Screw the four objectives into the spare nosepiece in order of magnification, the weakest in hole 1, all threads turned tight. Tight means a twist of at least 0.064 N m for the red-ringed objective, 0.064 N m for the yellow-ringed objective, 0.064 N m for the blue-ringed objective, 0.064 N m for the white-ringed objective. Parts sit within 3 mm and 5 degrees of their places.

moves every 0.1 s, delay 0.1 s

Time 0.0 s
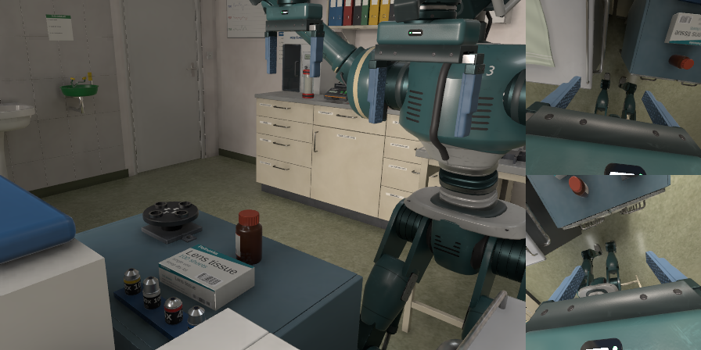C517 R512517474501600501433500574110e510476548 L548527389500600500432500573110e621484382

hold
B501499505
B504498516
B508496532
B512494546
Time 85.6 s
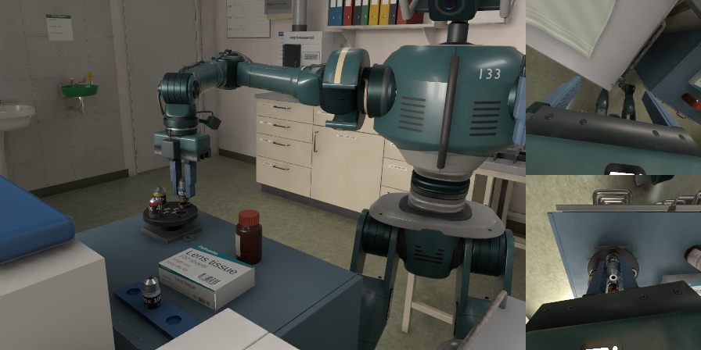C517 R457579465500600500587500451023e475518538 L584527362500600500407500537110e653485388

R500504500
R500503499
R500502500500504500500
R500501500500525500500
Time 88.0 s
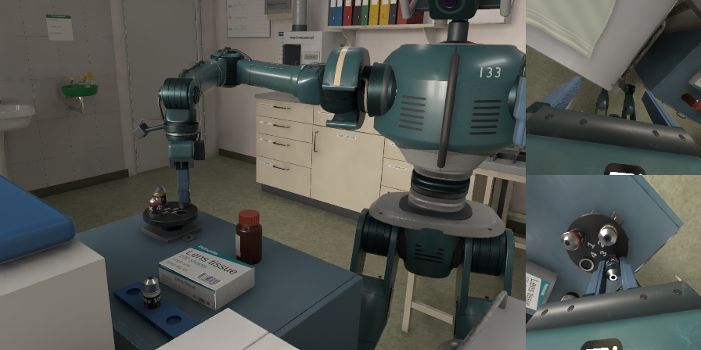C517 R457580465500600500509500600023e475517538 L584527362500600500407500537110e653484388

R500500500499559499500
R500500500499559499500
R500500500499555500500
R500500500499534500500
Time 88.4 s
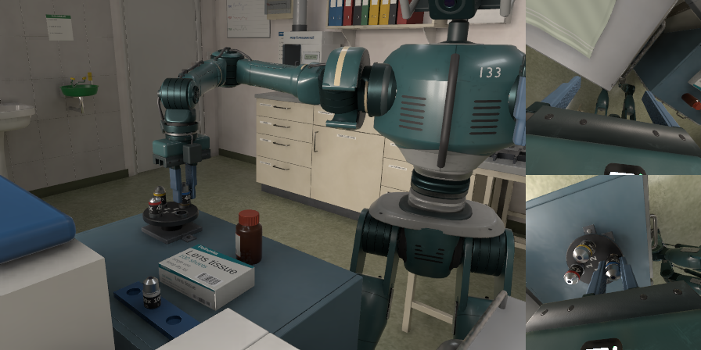C517 R458580465500600500583500555023e475516537 L584527362500600500407500537110e653484388

R500500500499512500500
hold
hold
R500500500500497500510
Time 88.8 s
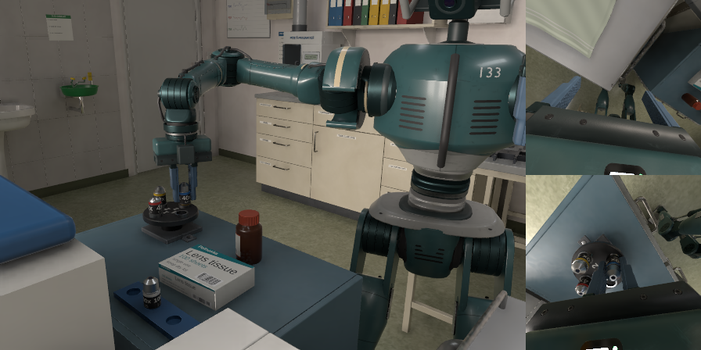C517 R458580465500600500593500537023e475516538 L584527362500600500407500537110e653484388

R500500500500491500508e500503501
R500500500500471501500
R500500499500451501500
R500500500500443501500
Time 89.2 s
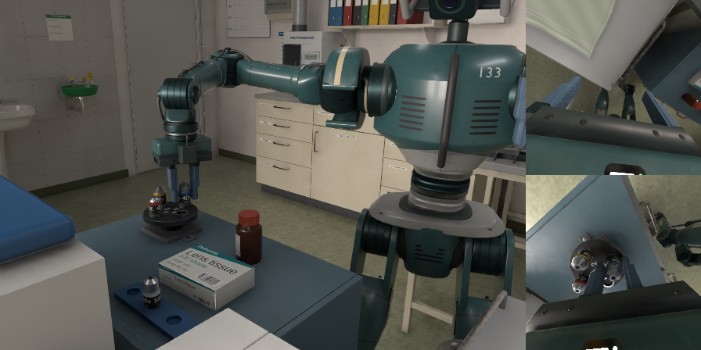C517 R458580465500600500577500564031e475517538 L584527362500600500407500537110e653484388

R500500500500441500500
R500500500501441500500e499502499
R500500500501441501500
R500500499500441501500
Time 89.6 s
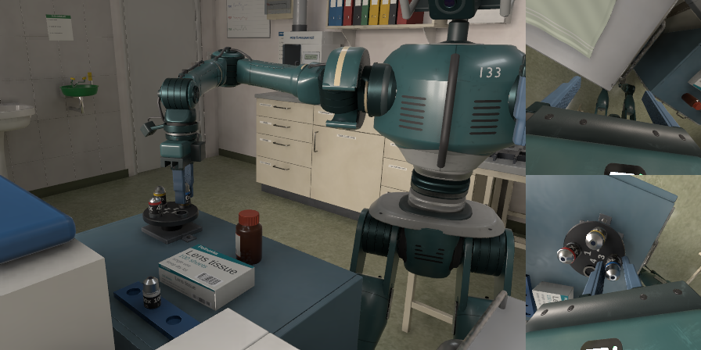C517 R457580465500600500498500600031e475517538 L584527362500600500407500537110e653484388

R500500500500441500500
R500500500501441500500e499503499
R500500500500441501500
R500500500500441501500
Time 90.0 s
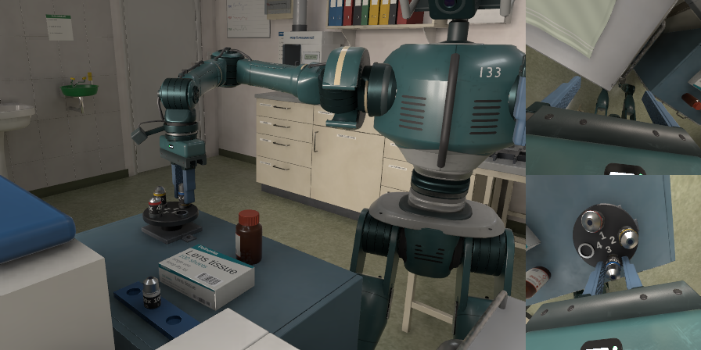C517 R458581465500600500421500561031e475517538 L584527362500600500407500537110e653484388

R500500501501441501500
R500500500501440501500
R500500499500440500500
R500500500500441500500e500504501
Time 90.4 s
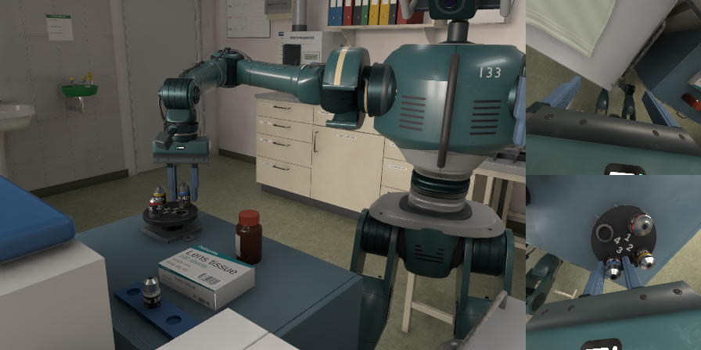C517 R458581465500600500403500476031e475517538 L584527362500600500407500537110e653484388

R500500500500441501500
R500500500500441501500
R500500500501441501500
R500500500501441501500
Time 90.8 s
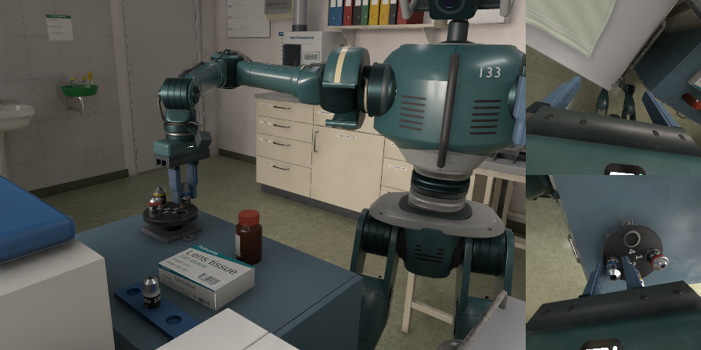C517 R458581465500600500458500409031e475518538 L584527362500600500407500537110e653484388

R500500500500441501500
R500500500500441500500
R500500500501445500500
R500500500500465501500
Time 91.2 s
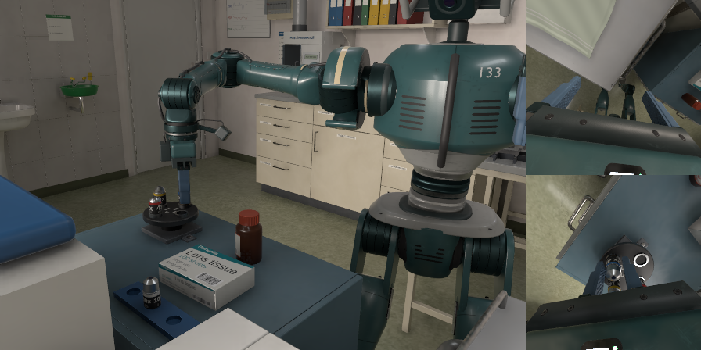C517 R458580465500600500544500410031e475517537 L584527362500600500407500537110e653484388

hold
hold
hold
R500500500500503500489e500504501
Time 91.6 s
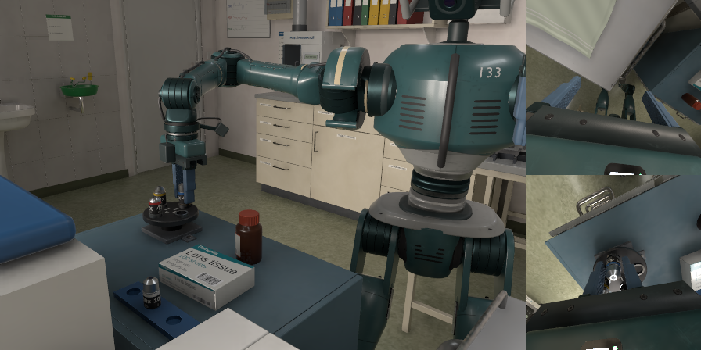C517 R458580465500600500561500421031e475517538 L584527362500600500407500537110e653484388

R500500500500509499500
R500500500500528499500
R500500500500549500495
R500500500500558500500
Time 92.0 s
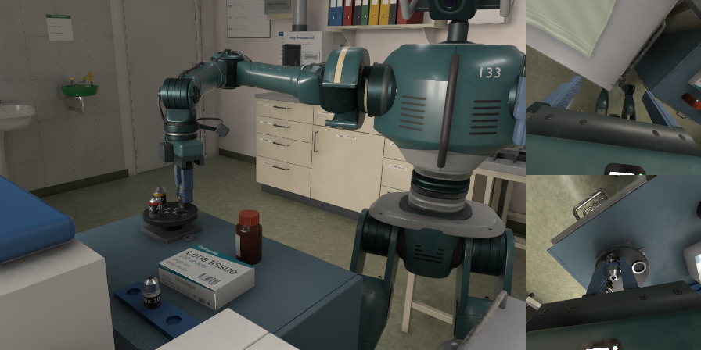C517 R458580465500600500535500406023e475518538 L584527362500600500407500537110e653484388

R500500500500559499500
R500500500499559499500
R500500500499559499500e500502500
R500500500499559499500
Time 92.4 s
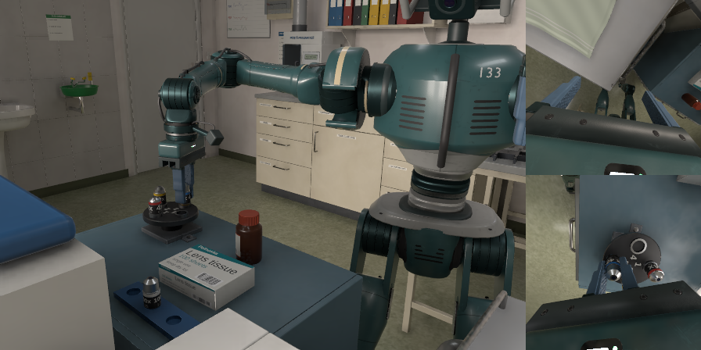C517 R458581465500600500449500414023e475517538 L584527362500600500407500537110e653484388

R500500500499559499500
R500500500500559500500
R500500500500560500500
R500500500499559499500
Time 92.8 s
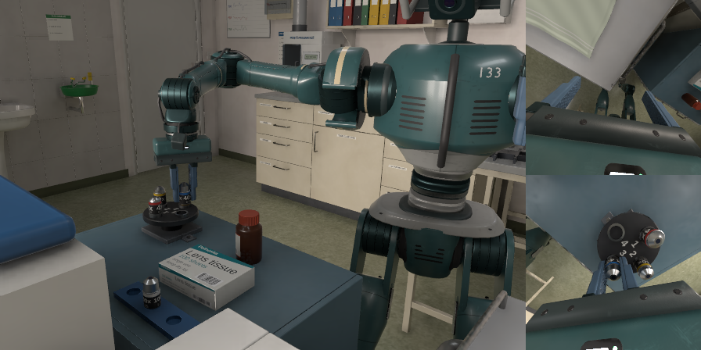C517 R458581465500600500401500487023e475517537 L584527362500600500407500537110e653484388

R500500500499559499500e500502500
R500500500499559499500
R500500500499559499500
R500500500500560499500
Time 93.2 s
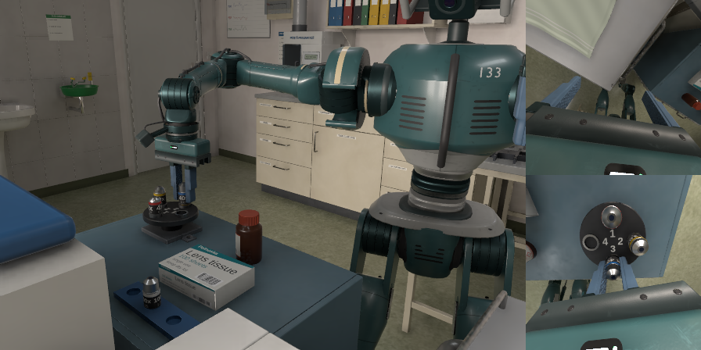C517 R458581465500600500428500569023e475517538 L584527362500600500407500537110e653484388

R500500500499560499500
R500500500499559499500
R500500500499559499500e500502500
R500500500499559499500
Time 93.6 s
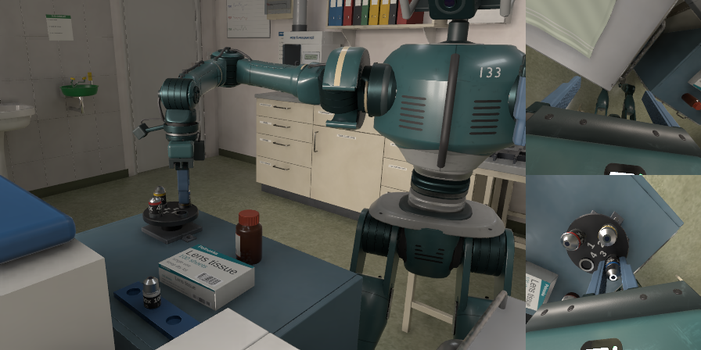C517 R457581465500600500509500600023e475517537 L584527362500600500407500537110e653484388

R500500500499559500500
R500500500499559500500
R500500500499555500500
R500500500499535500500
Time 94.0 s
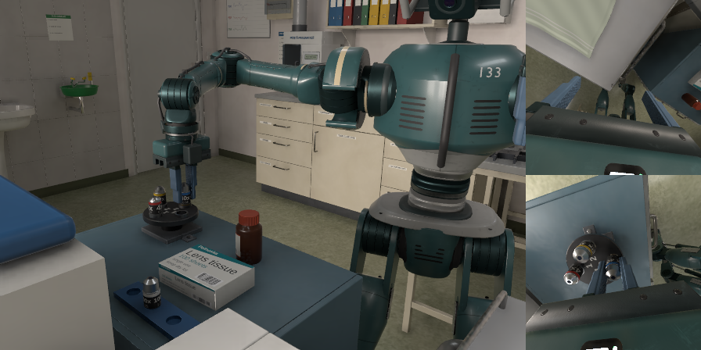C517 R458581465500600500583500556023e475516537 L584527362500600500407500537110e653484388

hold
hold
hold
R500500500500497500510
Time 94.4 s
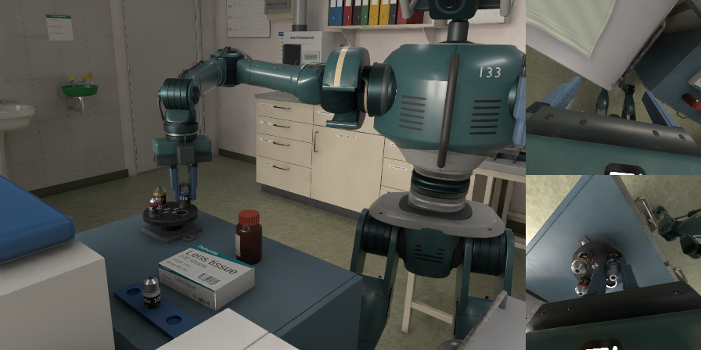C517 R458581465500600500593500537023e475516538 L584527362500600500407500537110e653484388

R500500500500491500508
R500500500500471500500e500503501
R500500500500451501500
R500500499500443501500
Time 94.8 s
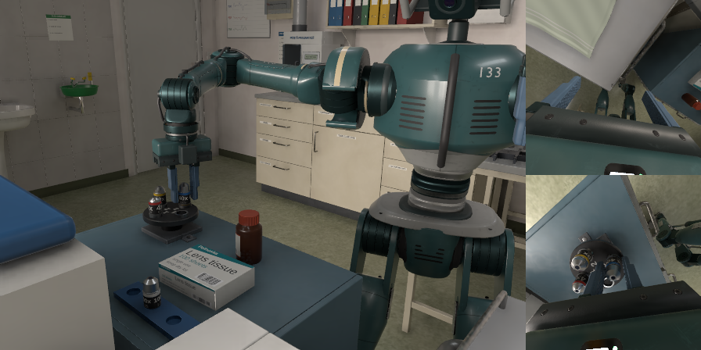C517 R458581465500600500577500564031e475517538 L584527362500600500407500537110e653484388

R500500500500441501500
R500500500500441500500
R500500500501441500500
R500500500501441501500e499504499
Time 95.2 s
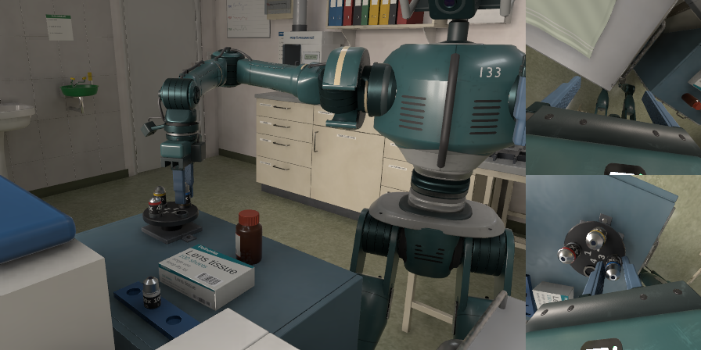C517 R458581465500600500499500600031e475516538 L584527362500600500407500537110e653484388

R500500500500441501500
R500500500500441500500
R500500500501441501500
R500500500501440501500
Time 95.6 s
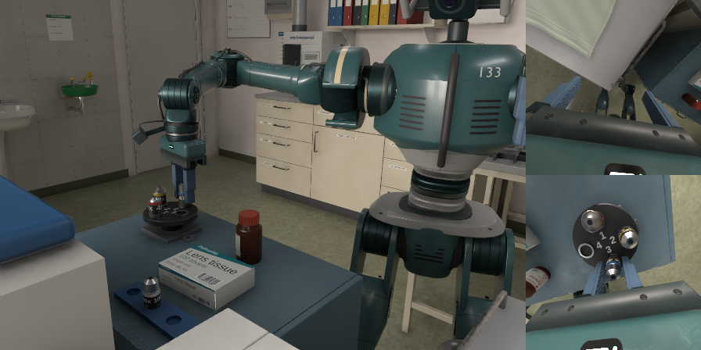C517 R457581465500600500421500561031e475517538 L584527362500600500407500537110e653484388

R500500500500440500500
R500500500500441500500
R500500500500441501500e500503500
R500500500500441501500
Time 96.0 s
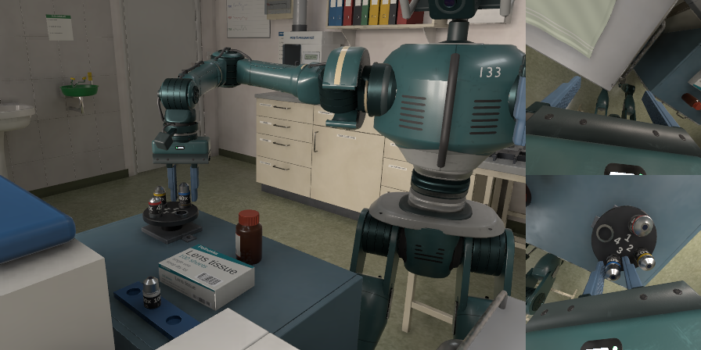C517 R458581465500600500403500476031e475517538 L584527362500600500407500537110e653484388

R500500500501441501500
R500500500501441501500
R500500500500441500500
R500500500500441500500
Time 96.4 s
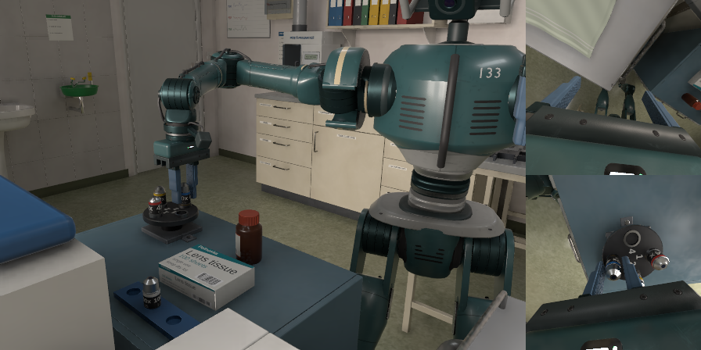C517 R458581465500600500458500409031e475517538 L584527362500600500407500537110e653484388

R500500500500441501500e500503501
R500500500500441501500
R500500500500445501500
R500500500500465501500
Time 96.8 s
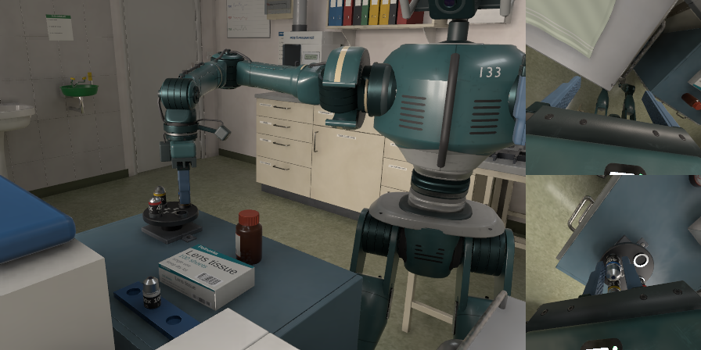C517 R458581465500600500544500410031e475518538 L584527362500600500407500537110e653484388

hold
hold
hold
R500500500500503500489
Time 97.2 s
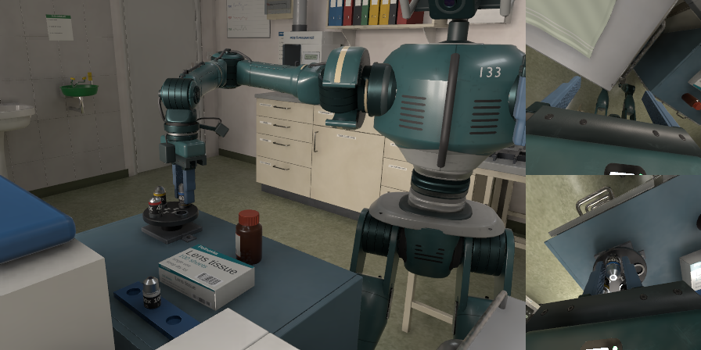C517 R458581465500600499561500421031e475518538 L584527362500600500407500537110e653484388

R500500500500509500500
R500500500500528499500
R500500500500548499495
R500500500500558499500
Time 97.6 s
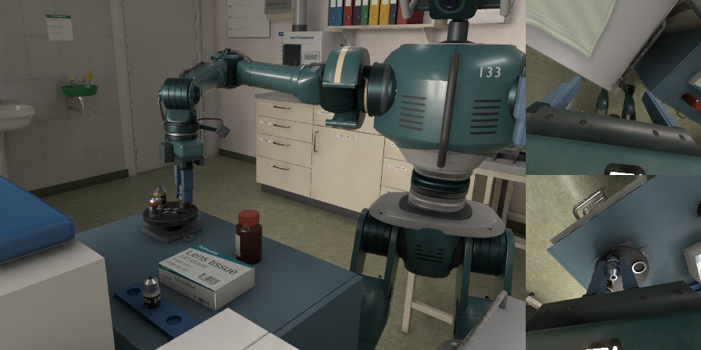C517 R458581465500600500535500406023e475517538 L584527362500600500407500537110e653484388

R500500500500559499500e500501501
R500500500499559499500
R500500500499559499500
R500500500499560499500
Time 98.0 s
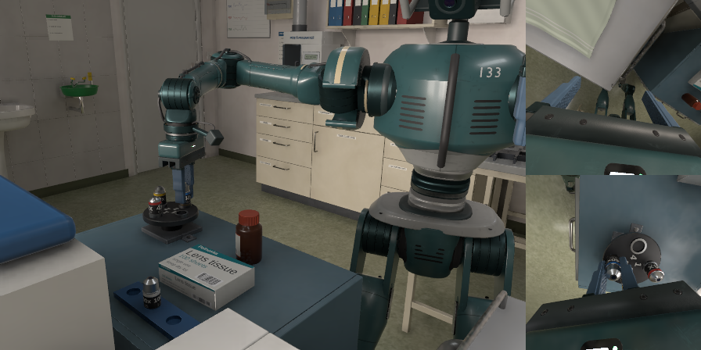C517 R458581465500600500449500414023e475517538 L584527362500600500407500537110e653484388

R500500500499560500500e500503500
R500500500500559500500
R500500500499559499500
R500500500499559499500
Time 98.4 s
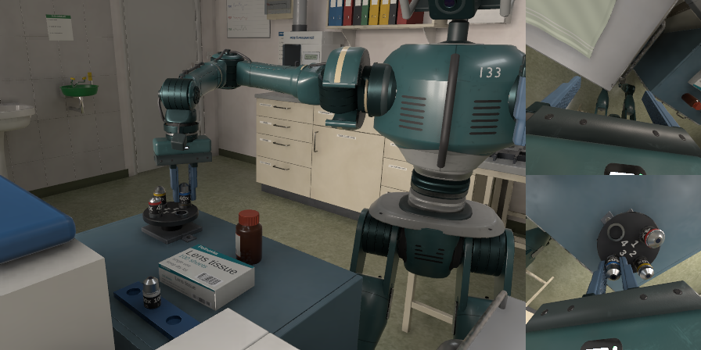C517 R458581465500600500401500487023e475518538 L584527362500600500407500537110e653484388

R500500500500559499500
R500500500500559499500
R500500500499559499500
R500500500499560500500
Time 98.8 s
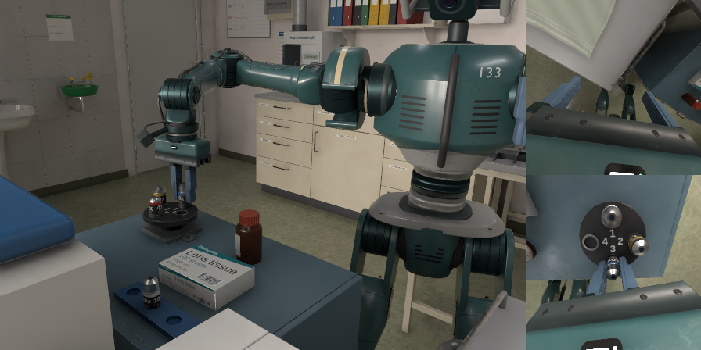C517 R458581465500600500428500569023e475517538 L584527362500600500407500537110e653484388

R500500500499560499500e500502500
R500499500499559499500
R500499500499559500500
R500499500499559500500
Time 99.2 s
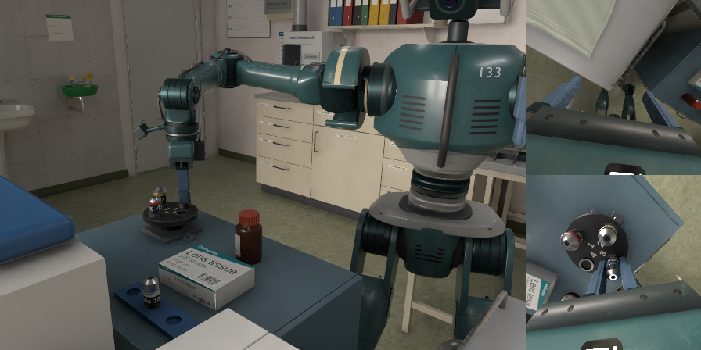C517 R458581465500600500509500600023e475517537 L584527362500600500407500537110e653484388

R500499500499559499500
R500499500499559499500
R500499500499555500500e500503500
R500499500499535500500
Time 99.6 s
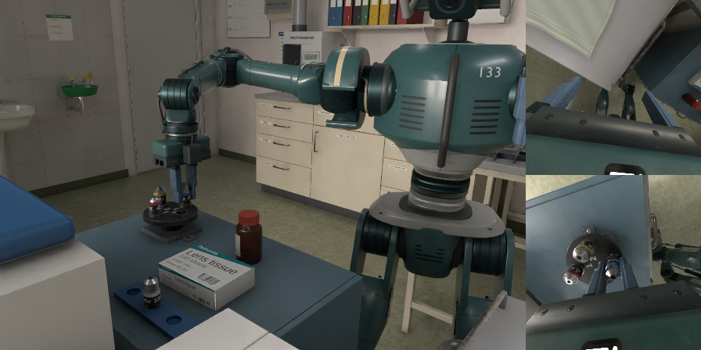C517 R458581465500600500583500556023e475517537 L584527362500600500407500537110e653484388

hold
hold
R500499500500500500500
hold
R500499500500500500510
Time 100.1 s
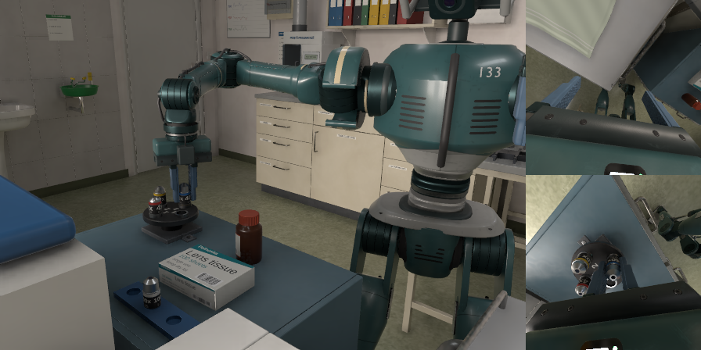C517 R458581465500600500593500537023e475517538 L584527362500600500407500537110e653484388

R500499500500497500508
R500500500500491500500
R500501500500471501500
R500500500500451501500
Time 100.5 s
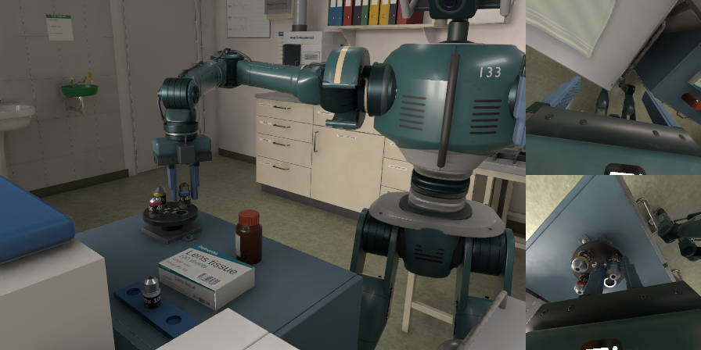C517 R457581465500600500588500548031e475517538 L584527362500600500407500537110e653484388

R500500500500443500500
R500500500501442500500
R500500500501441501500
R501500500500440501500
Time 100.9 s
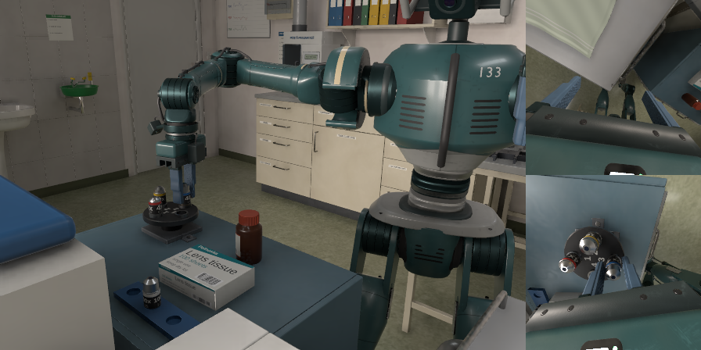C517 R457580465500600500521500598031e475517537 L584527362500600500407500537110e653484388

R500500500500441500500e500503501
R500500500501441500500
R500500500501441501500
R500500500500441501500
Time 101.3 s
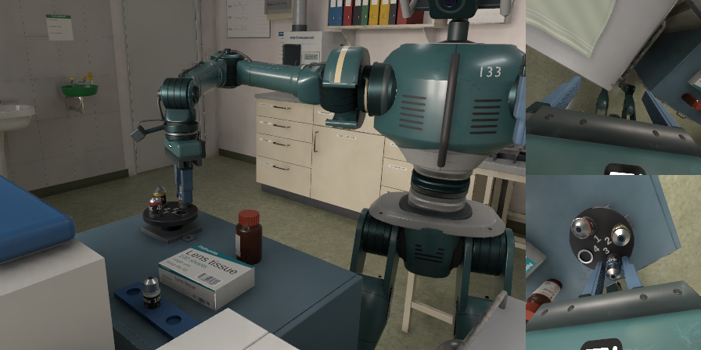C517 R458581465500600500436500577031e475517538 L584527362500600500407500537110e653484388

R500500500500441501500
R500500500500441501500
R500500500501441500500e499503499
R500500500501441500500
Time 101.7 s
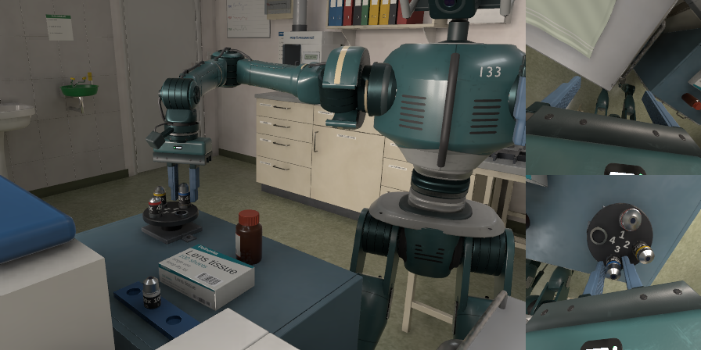C517 R458580465500600500400500499031e475517538 L584527362500600500407500537110e653484388

R500500500500440501500
R500500501500440501500
R500500500500441501500
R500500499501441501500
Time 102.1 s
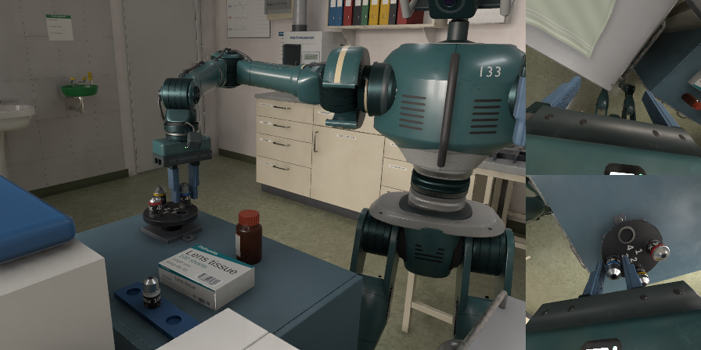C517 R458580465500600500439500421031e475517538 L584527362500600500407500537110e653484388

R500500500501441501500e499505499
R500500500500441500500
R500500500500441500500
R500500501500445501500
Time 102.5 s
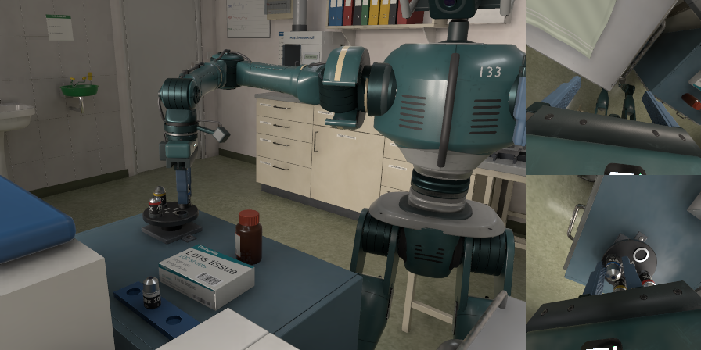C517 R458580465500600500524500403031e475518538 L584527362500600500407500537110e653484388

R500500500500465501500
hold
hold
hold
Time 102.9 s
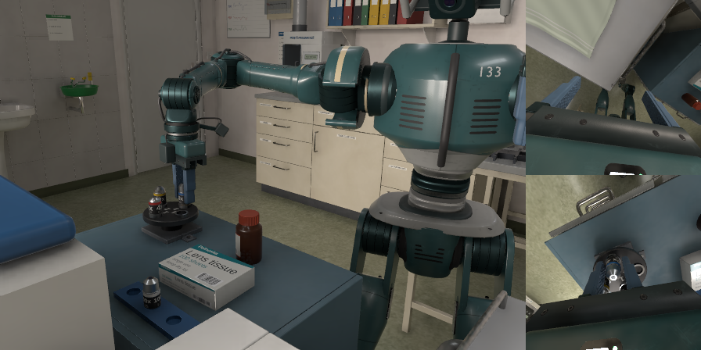C517 R458581465500600500562500421031e475518538 L584527362500600500407500537110e653484388

R500500500500503500489
R500500500500509500500
R500500500500529499500
R500500500500549499495
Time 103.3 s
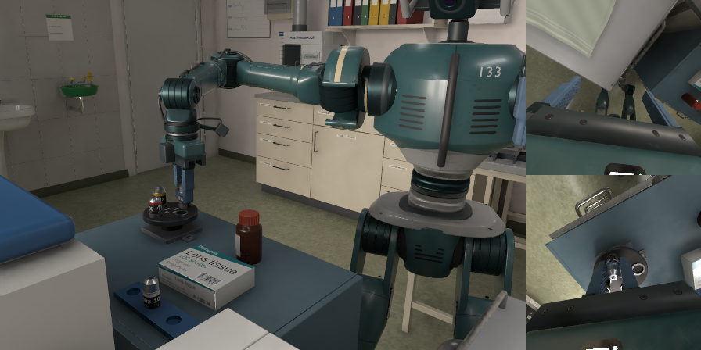C517 R458581465500600500552500414024e475518538 L584527362500600500407500537110e653484388

R500500500500557500500
R500500500499559500500
R500500500499559499500e500503500
R500500500499559499500
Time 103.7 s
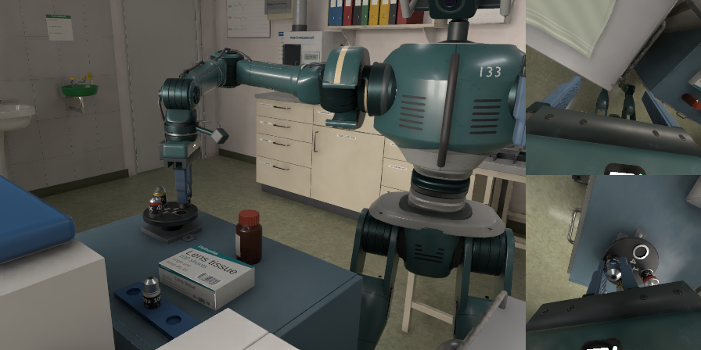C517 R458581465500600500469500405023e475518538 L584527362500600500407500537110e653484388

R500500500499559499500
R500500500499559499500
R500500500499559499500
R500500500499559500500
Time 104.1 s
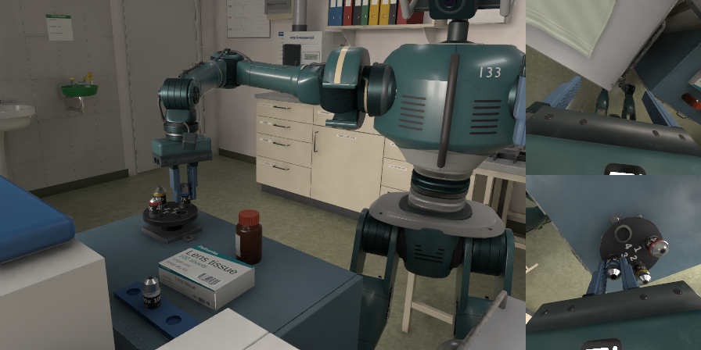C517 R458581465500600500406500465023e475517538 L584527362500600500407500537110e653484388

R500500500500560500500
R500500500499560499500e500502500
R500500500499559499500
R500500500499559499500
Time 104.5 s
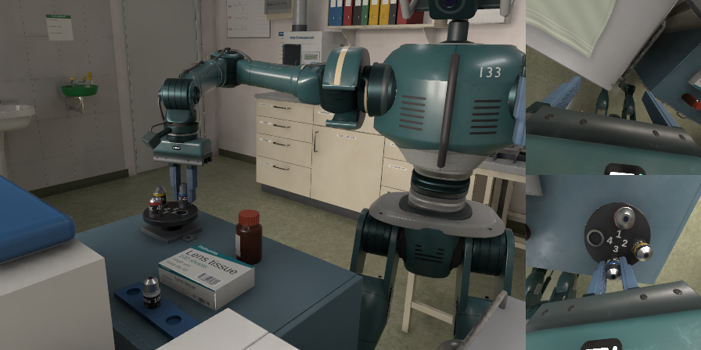C517 R458581465500600500414500552023e475517538 L584527362500600500407500537110e653484388

R500500500500559499500
R500500500499559499500
R500500500499559499500
R500499500499559499500e500502500
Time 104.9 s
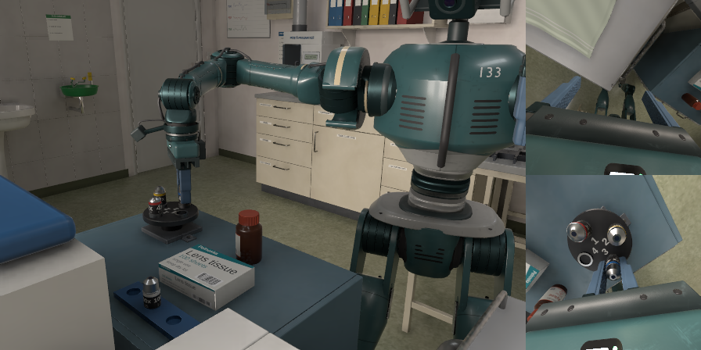C517 R458581465500600500487500599023e475516537 L584527362500600500407500537110e653484388

R500499500499559499500
R500499500499559499500
R500499500499560500500
R500499500499556500500
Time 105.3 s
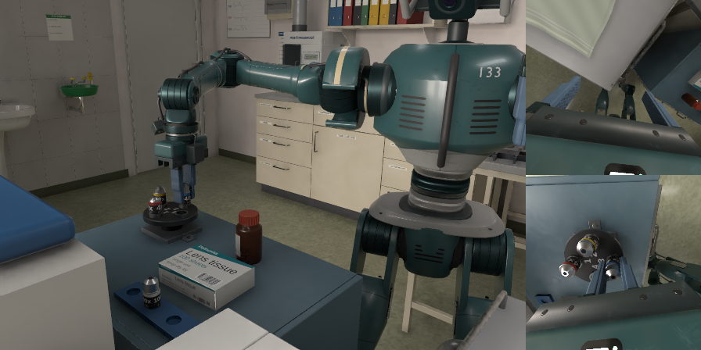C517 R458581465500600500569500572023e475517537 L584527362500600500407500537110e653484388

R500499500499534500500
R500499500499512500500
hold
hold
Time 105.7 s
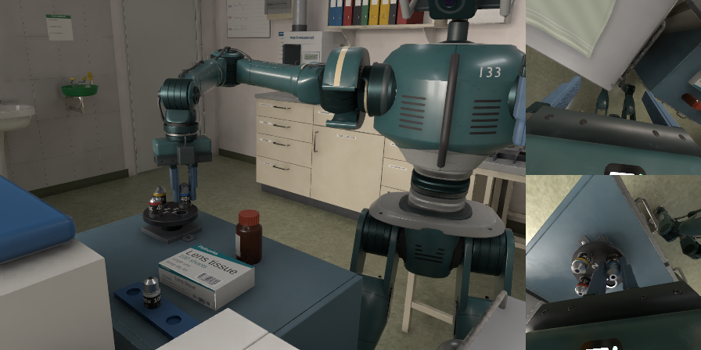C517 R458581465500600500593500537023e475516538 L584527362500600500407500537110e653484388

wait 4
R500498500
hold
hold
R500498500500497500510
R500498500500491500508
R500499500500471501500e500505501
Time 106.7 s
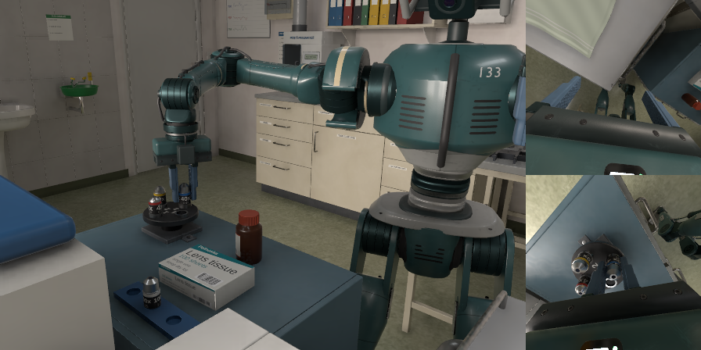C517 R457580465500600500590500543032e475516538 L584527362500600500407500537110e653484388

R500501500500451501500
R501501499501443500500
R501500500501441500500
R500500500500441500500
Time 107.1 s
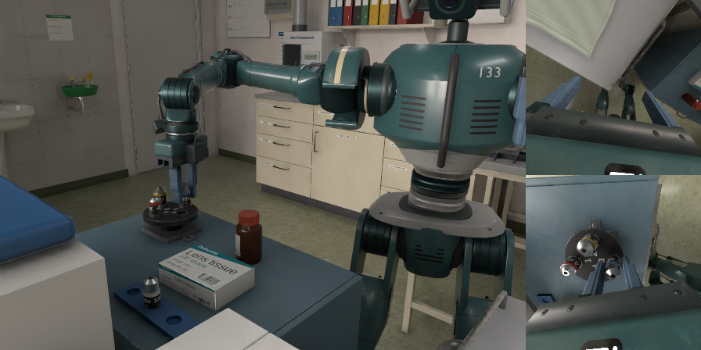C517 R458580465500600500531500595031e475517538 L584527362500600500407500537110e653484388

R500500501500441501500
R500500500500441501500
R500500500501441501500
R500500500501441501500
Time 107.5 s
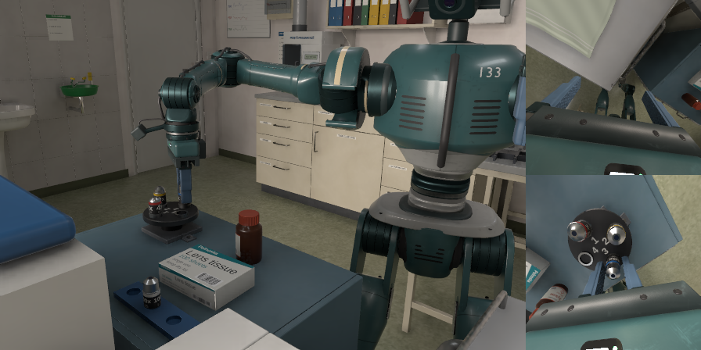C517 R458580465500600500446500584031e475517538 L584527362500600500407500537110e653484388

R500500500501440500500e499504499
R500500500500441500500
R500500500500441500500
R500500500501441501500
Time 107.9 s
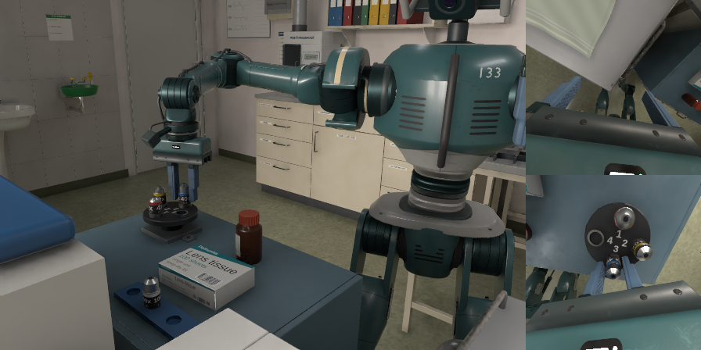C517 R458580465500600500400500510031e475517538 L584527362500600500407500537110e653484388

R500500500500441501500
R500500500500441501500
R500500500500441501500
R500500500501440501500e499504499
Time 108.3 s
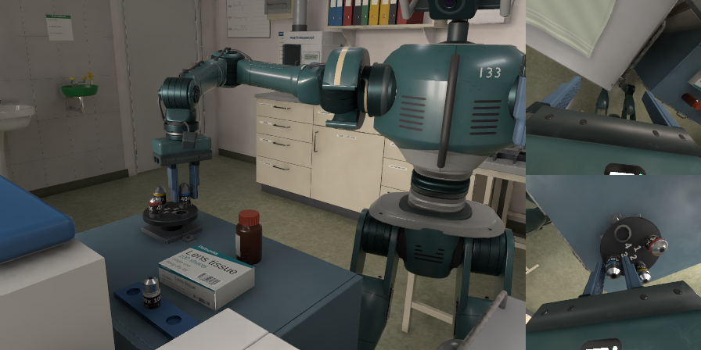C517 R458580465500600500430500428031e475517538 L584527362500600500407500537110e653484388

R500500500501440501500
R500500500500441500500
R500500500501441500500
R500500500500441501500
